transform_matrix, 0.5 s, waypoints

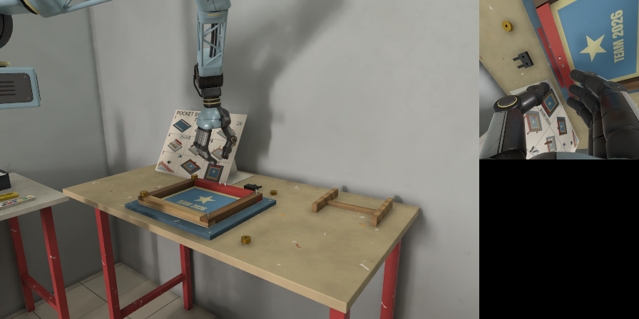R 695 130 146, 9 4 -100, -100 4 -9, 34, tips 0 -29 176, 30 27 178, 0 28 179, -30 27 178. Camera 168 -948 433, 48 84 -25, 86 -50 -2
matrix: -0.040 -0.995 0.088 0.695 -0.998 0.044 0.044 0.130 -0.047 -0.086 -0.995 0.146; gripper: 0.034; thumb: 0.000 -0.029 0.176; index: 0.030 0.027 0.178; middle: 0.000 0.028 0.179; ring: -0.030 0.027 0.178

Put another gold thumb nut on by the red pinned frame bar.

matrix: 0.320 -0.848 0.422 0.805 -0.937 -0.350 0.007 0.016 0.142 -0.398 -0.906 0.233; thumb: 0.000 -0.030 0.175; middle: 0.000 0.028 0.178
